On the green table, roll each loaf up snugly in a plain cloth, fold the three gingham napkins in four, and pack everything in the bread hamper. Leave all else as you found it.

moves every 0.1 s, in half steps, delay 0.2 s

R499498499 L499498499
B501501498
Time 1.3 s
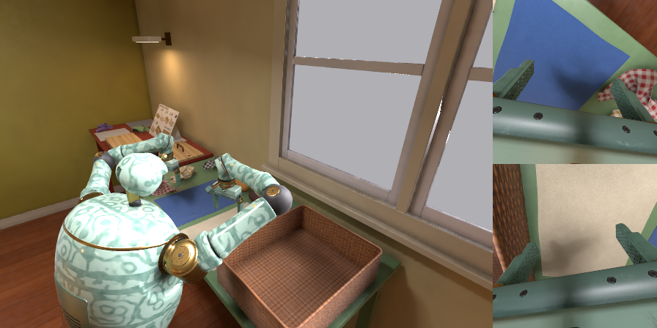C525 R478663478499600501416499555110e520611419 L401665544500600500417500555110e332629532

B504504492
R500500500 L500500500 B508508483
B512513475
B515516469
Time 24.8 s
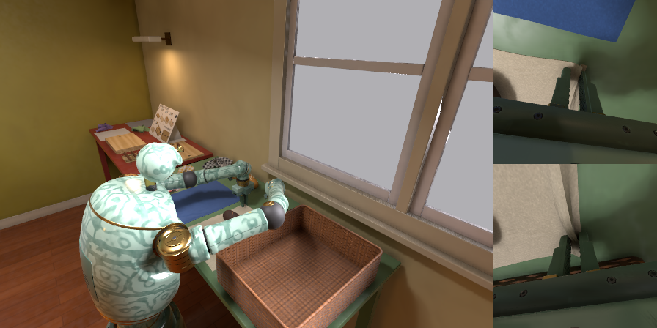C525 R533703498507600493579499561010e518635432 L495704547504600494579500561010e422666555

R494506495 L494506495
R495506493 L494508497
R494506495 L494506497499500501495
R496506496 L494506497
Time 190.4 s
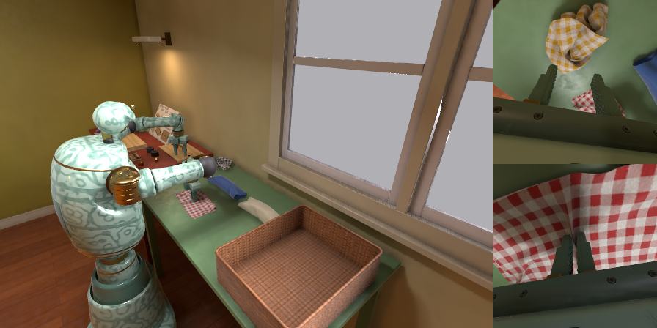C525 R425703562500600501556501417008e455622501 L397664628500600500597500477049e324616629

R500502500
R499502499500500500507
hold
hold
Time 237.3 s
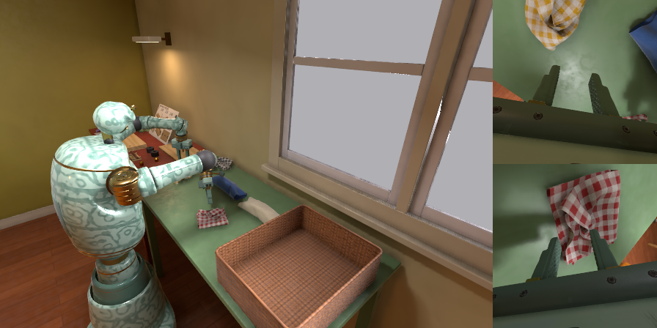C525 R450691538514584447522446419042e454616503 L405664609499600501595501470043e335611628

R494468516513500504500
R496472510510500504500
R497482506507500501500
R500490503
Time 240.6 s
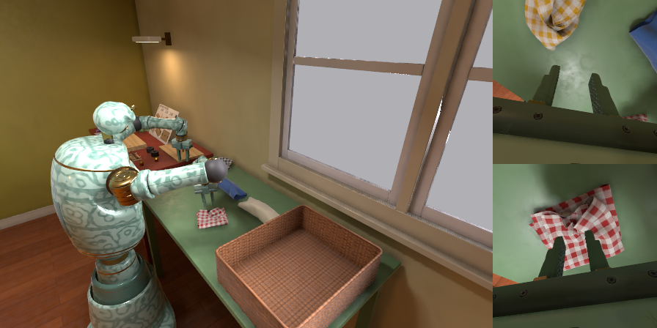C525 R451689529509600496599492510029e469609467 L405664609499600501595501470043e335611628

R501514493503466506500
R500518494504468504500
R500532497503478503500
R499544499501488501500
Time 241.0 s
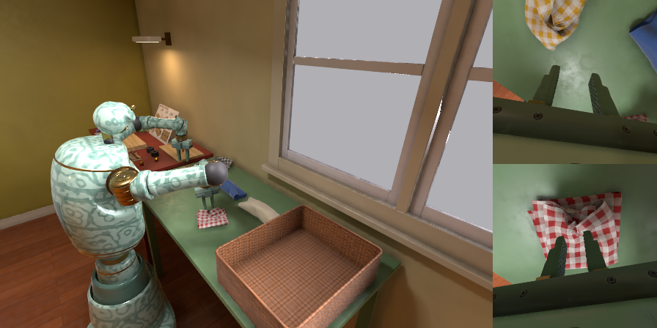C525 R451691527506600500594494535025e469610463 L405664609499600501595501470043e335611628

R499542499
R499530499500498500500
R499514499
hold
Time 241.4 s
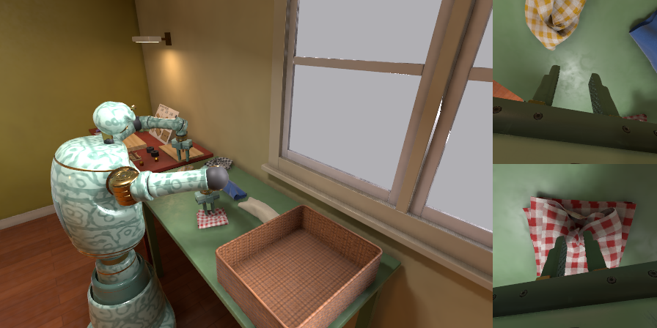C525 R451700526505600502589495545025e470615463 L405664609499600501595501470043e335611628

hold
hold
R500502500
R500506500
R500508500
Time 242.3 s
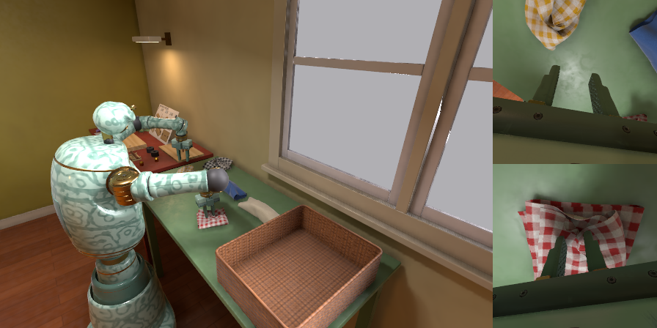C525 R451703526505600502589495545025e470617464 L405664609499600501595501470043e335611628

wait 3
R500502500500500500509
R503502500
R504504501500500500508
R507502504
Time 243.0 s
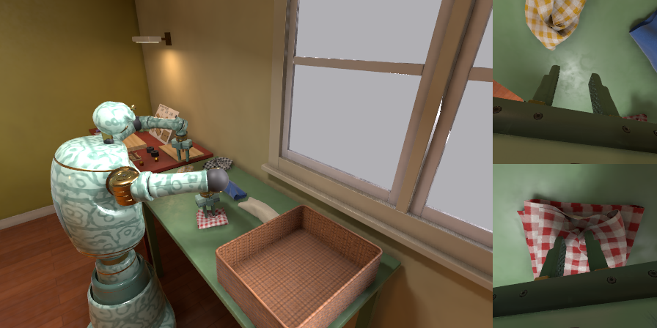C525 R451703527505600502589495546034e470617464 L405664609499600501595501470043e335611628

R509502502499500501509
R510502504
R509502502500500500508
R510502504500500500500
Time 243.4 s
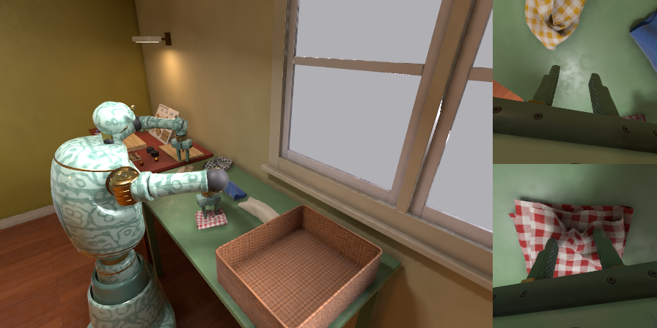C525 R453703527504600502589496546051e470617464 L405664609499600501595501470043e335611628

R510502504499500501508
R509502505
R507502504
R506502503
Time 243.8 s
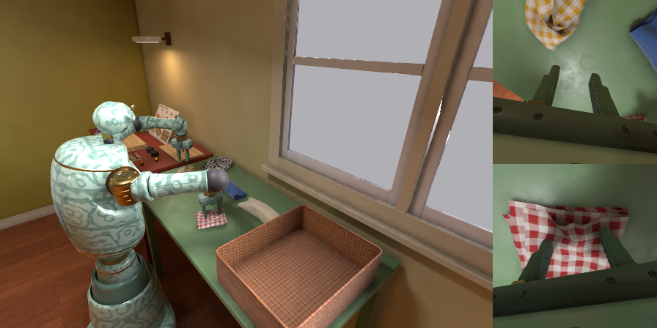C525 R454703528502600501589497546067e470618464 L405664609499600501595501470043e335611628

hold
hold
R500498500500500500500
R500490500
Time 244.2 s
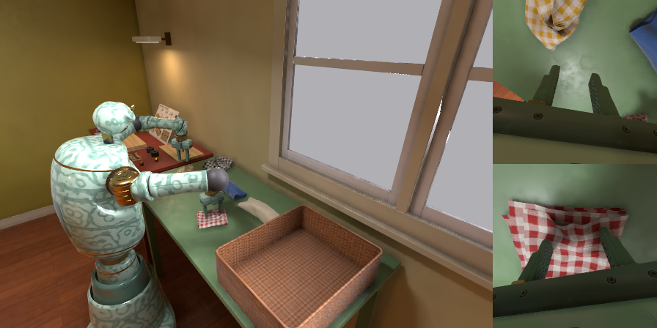C525 R456703529502600501589498546067e470618465 L405664609499600501595501470043e335611628

R499478501501500499500
R499466501503500497500
R497456503
R497454503500500497500
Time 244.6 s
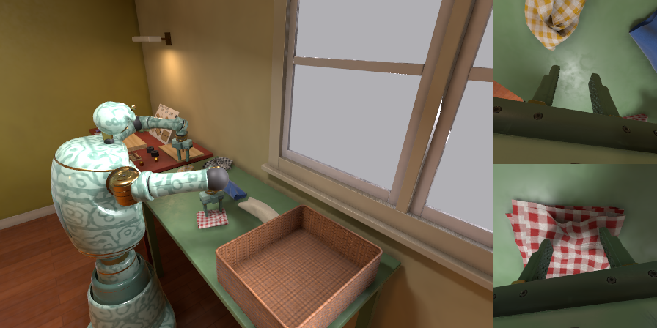C525 R455700529503600501589497546067e470616464 L405664609499600501595501470043e335611628

R497456503500500497500
R497466503
R499476501501502499500
R500488500
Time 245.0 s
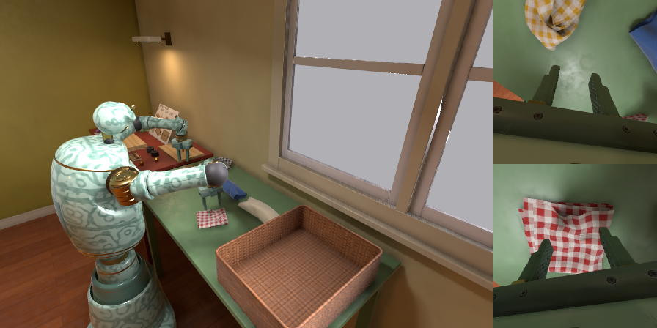C525 R455690530504600502589495546067e469611463 L405664609499600501595501470043e335611628

R499496499500500500500
hold
hold
R493492502507500504500 L503500508497508500500
R485484505513500509495 L505500518496518502503
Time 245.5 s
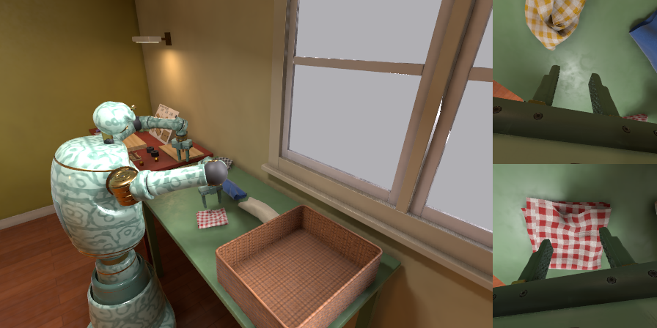C525 R455688530505600502589495545067e469609463 L405664609499600501595501470043e335611628

R479478505519498515500 L508502527496528504500
R473476505523498519494 L508502532495534506500
R473474508526500519500 L510504534493536505500
R472474510526500519497 L510506531493534505500
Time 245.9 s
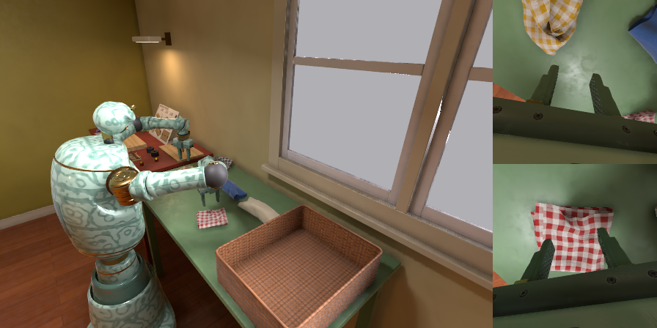C525 R452685531499599511589496545062e470610457 L407664612498600498591501458046e336613628

R469476510526498522500 L508508532493534505500
R472478510526498522497 L508508529493536505500
R474478511526500519500 L508508527496536504503
R474478511526500519497 L508508524496534504500
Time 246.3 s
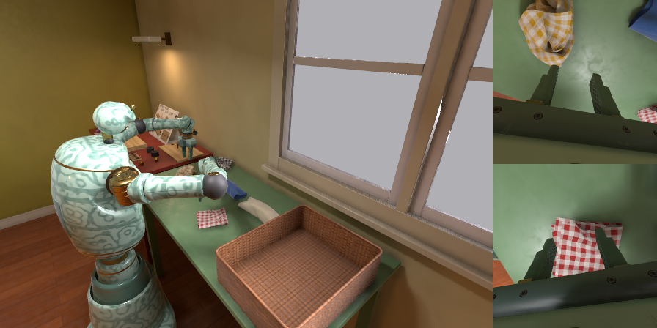C525 R446680533484594530589500546056e470615447 L409666620493600494577502436046e340616627

R474480511526498519500 L507508522493534505500
R474482511526498519497 L505510521493534505500
R474482514528502517500 L506510520496532504500
R475482512530504517500 L505510518499530507500
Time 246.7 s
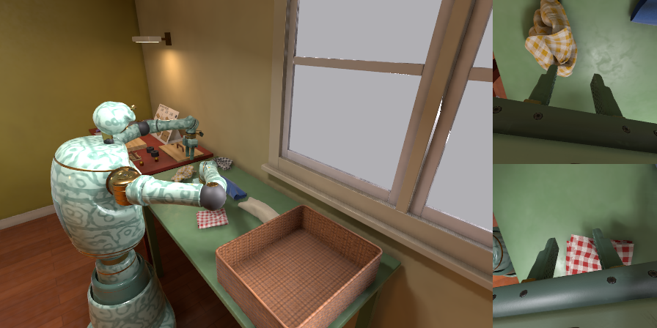C525 R441675535472583547588504547050e468620438 L411667625487599492557500418049e345619625

R475482512533504514500 L504512517498528509500
R474484514535506513495 L503514514498526509500
R472484515533506514500 L503514514500524508500
R475484515533506514497e489524479 L503516514500524508500
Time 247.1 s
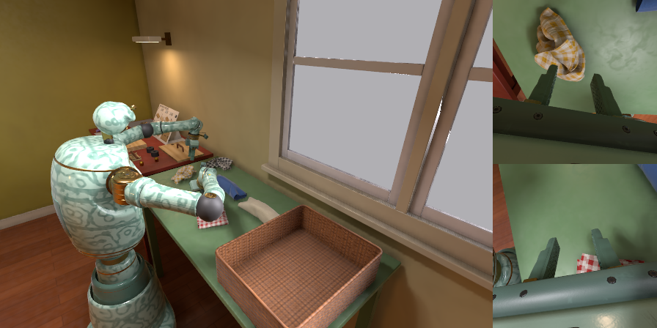C525 R436672538464567565589503546047e466627431 L412670629480598492536500407049e351621623

R475486515535506513500 L505518513498526509500
R475488515535506513497 L503520511498526509503
R475486515535506513500 L502520510500526508500
R478488515533506514500 L502520507499524507500
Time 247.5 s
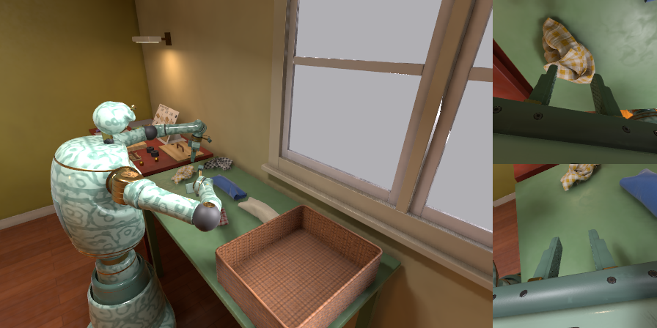C525 R430669541462545581591501542039e464632427 L413674632473596495518500402049e357624620

R481492512526506510500 L502516507499518507500
R488494510519504506500 L500510503499514504500
R493494505510502504500 L499504501
hold
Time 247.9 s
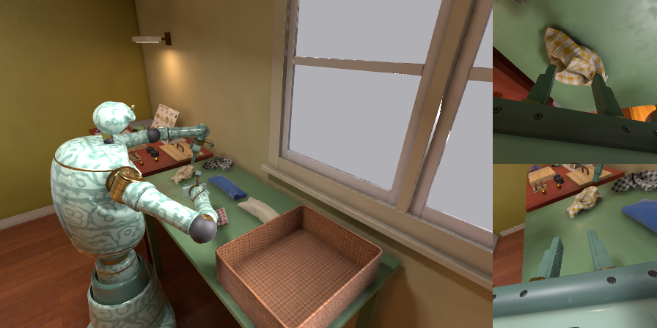C525 R426666544462522590592500538036e461643425 L414678634466594499501500400052e362627617

hold
R499500501
hold
L499502499
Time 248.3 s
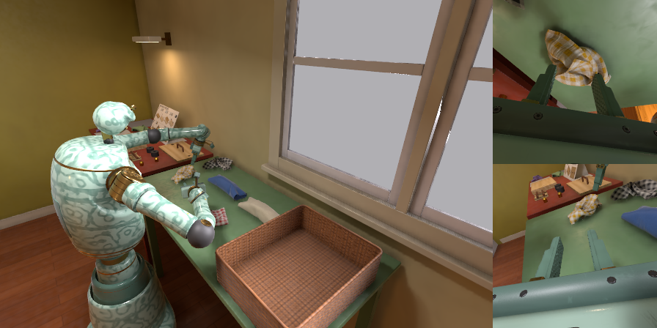C525 R425666545463517591593500538036e459647424 L414679635466594500497499400052e362627617

L496510499
L492518500501500501497
L487528502
L483536501500500500490
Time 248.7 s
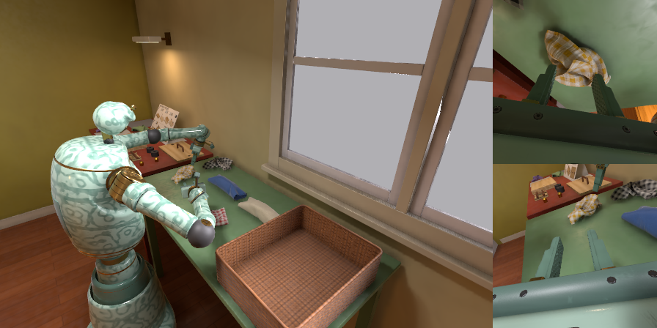C525 R425666545463517591593500538036e459647425 L413680634466594500497499400052e361628617

L483536501
L484534499500500500487
L490522499
L494512500
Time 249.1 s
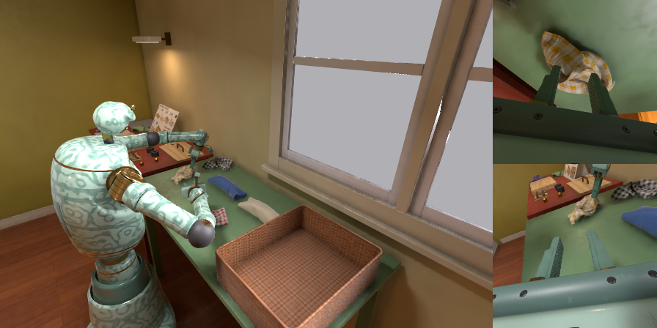C525 R425666545463517591593500538036e459647425 L410687635466594501497500400040e358633618

hold
hold
hold
hold
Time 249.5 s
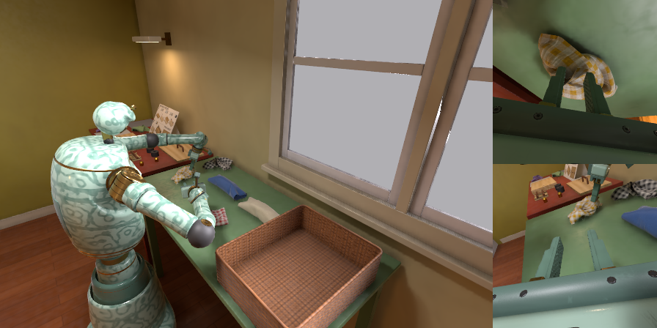C525 R425666545463517591593500538036e459647425 L409691635466594501497500400027e357635618

L499498499501500499473
hold
hold
L500500500
hold
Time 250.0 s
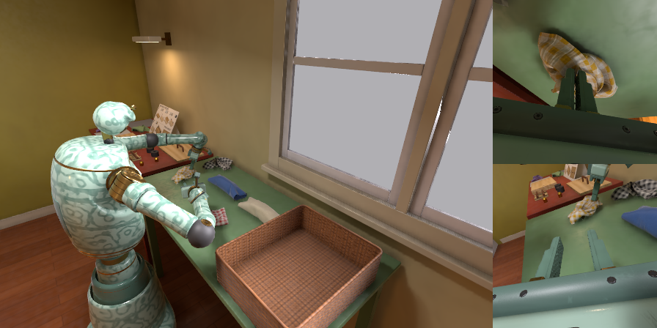C525 R425666545463517591593500538036e459647425 L409691635466594501497500400002e357635619

hold
L497482497501498493500
L497466494502494483500
L494450495502490474500
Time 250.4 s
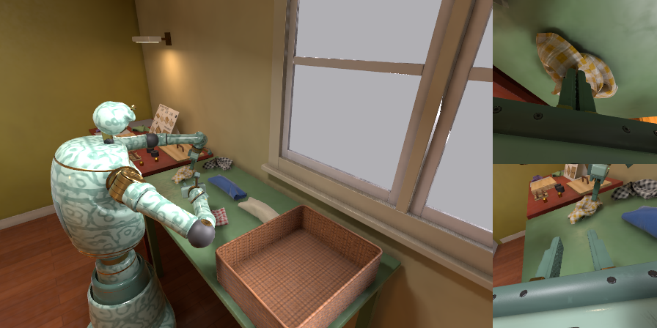C525 R425666545463517591593500538036e459647425 L409691635466594501497500400002e357635619

L494438492501488469500
L494434489503488467500
L494432486503488467500
L494430486500486467500
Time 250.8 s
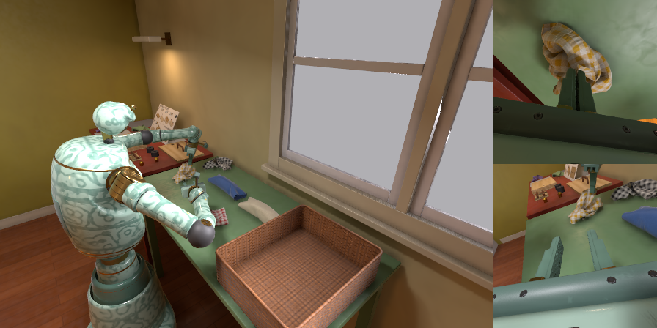C525 R425666545463517591593500538036e459647425 L408681634483599502504502400002e345631624

L494428486500486467500
L494428483503488467500
L495428482503488467500
L496426480504486469500
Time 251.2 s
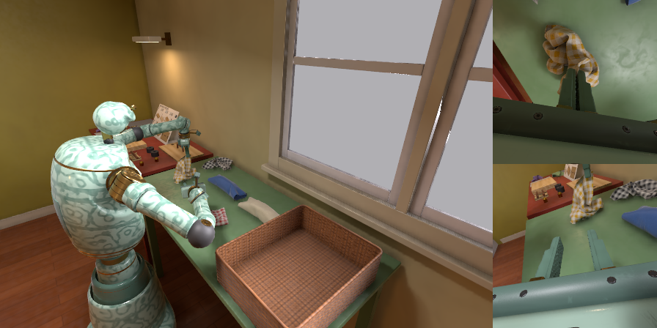C525 R425666545463517591593500538036e459647425 L407666631508600503514502401002e332627628

L496424478509484470500
L499422472512482473500
L500422467512482473500
L504420463512482473500
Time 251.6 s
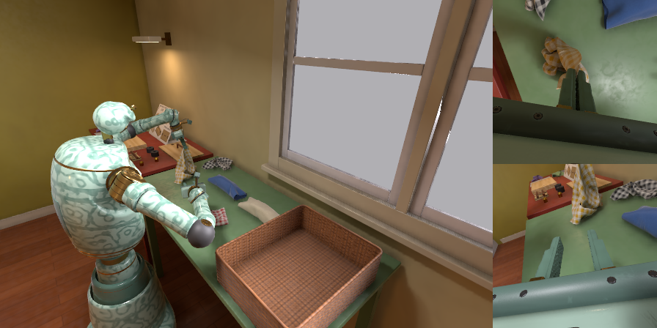C525 R425666545463517591593500538036e459647425 L406650627530595510525502403002e322623630

L505418459513482471500
L508418453513482471500
L509416449512482473500
L510416447513482474500
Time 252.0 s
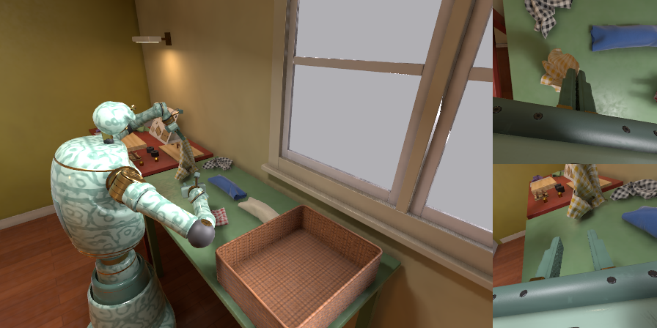C525 R425666545463517591593500538036e459647425 L407632619547585524538504408002e319617630

L512416446513482474500
L513416444512482473500
L512420446510484474500
L509436454509488481500
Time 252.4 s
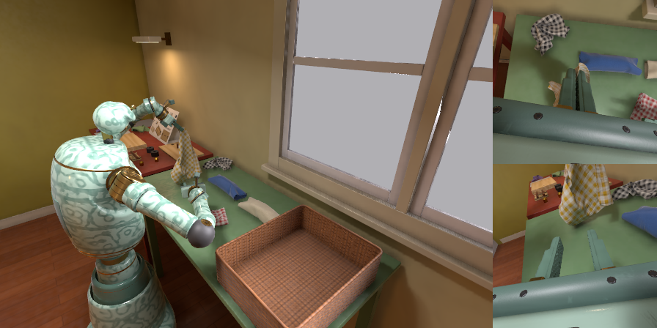C525 R425666545463517591593500538036e459647425 L409614607559571538551504414002e325606628

L506456467507490487500
L502478486
L500492497
hold
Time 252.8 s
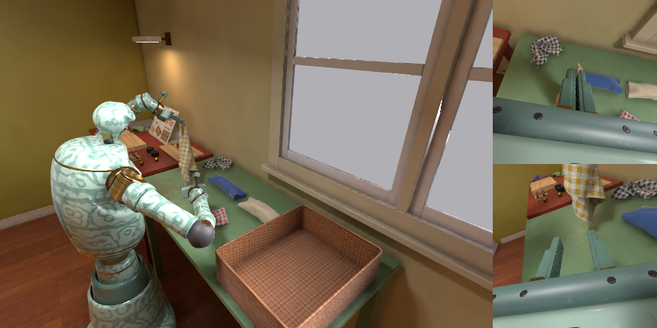C525 R425666545463517591593500538036e459647425 L411601597564559549560501420002e332592624

L499500499
L499500499501500499500
hold
hold
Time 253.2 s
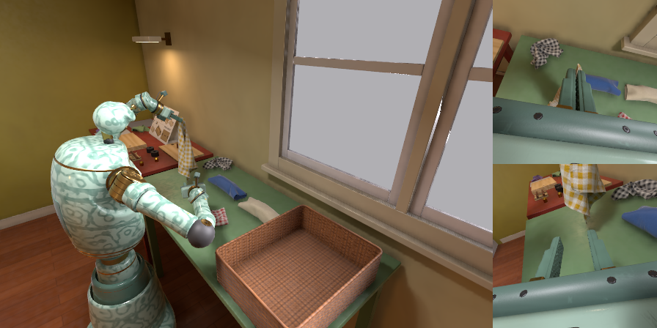C525 R425666545463517591593500538036e459647425 L411600597564558549560501420002e332591623

hold
hold
hold
hold
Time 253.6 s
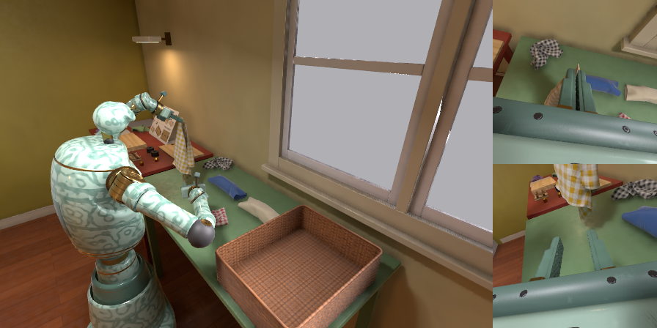C525 R425666545463517591593500538036e459647425 L411600597565558550560501420002e332592623

hold
hold
hold
hold
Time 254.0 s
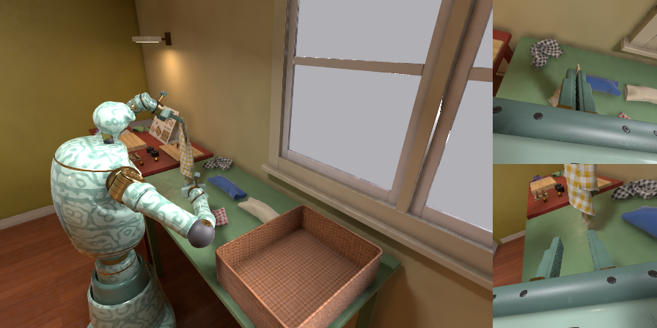C525 R425666545463517591593500538036e459647425 L411600597565558550560501420002e332592623

hold
hold
hold
hold
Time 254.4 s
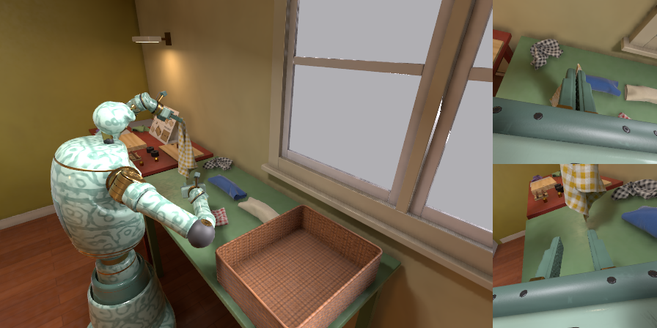C525 R425666545463517591593500538036e459647425 L411600597565558550560501420002e332592623

hold
hold
hold
hold
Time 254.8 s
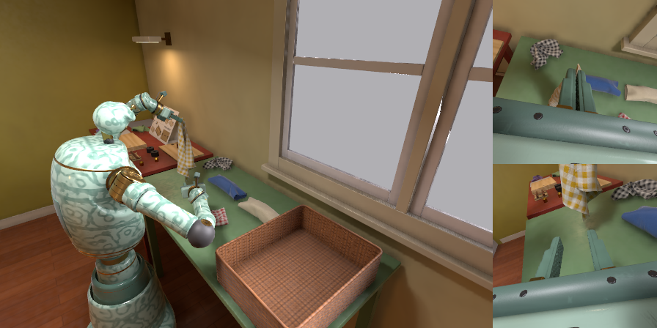C525 R425666545463517591593500538036e459647425 L411600597565558550560501420002e332592623

hold
hold
hold
hold
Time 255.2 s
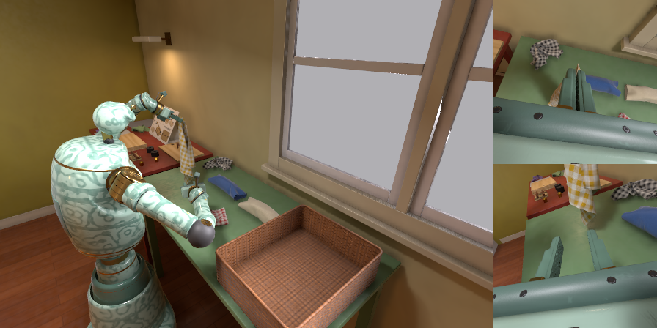C525 R425666545463517591593500538036e459647425 L411600597565558550560501420002e332592623

hold
hold
hold
hold
